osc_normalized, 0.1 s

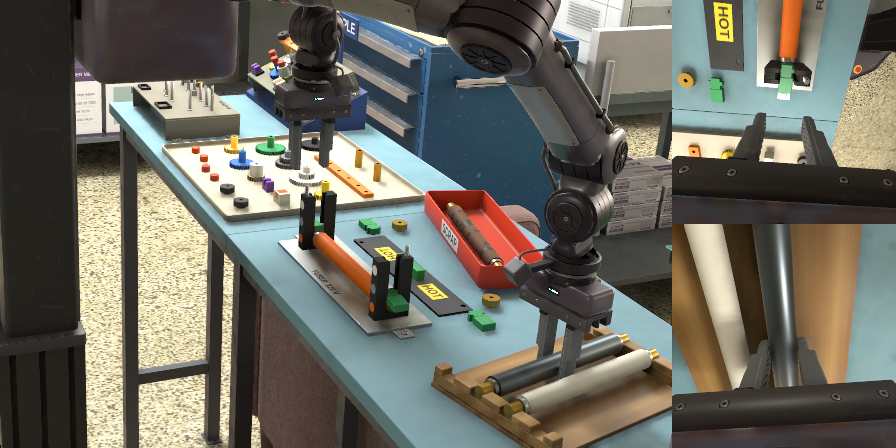R 477 -356 30, 0 0 -100, -22 98 0, 27. L 356 166 136, 0 0 -100, -100 0 0, 38. Base. Camera -332 -1357 706, 41 83 -37, 91 -41 6

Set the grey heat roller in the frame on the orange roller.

[-0.002, -0.001, 0.060, 0.000, 0.000, 0.000, 0.68, 0.000, 0.000, 0.000, 0.000, 0.000, 0.000, 0.31, 0.000, 0.000, 0.000]
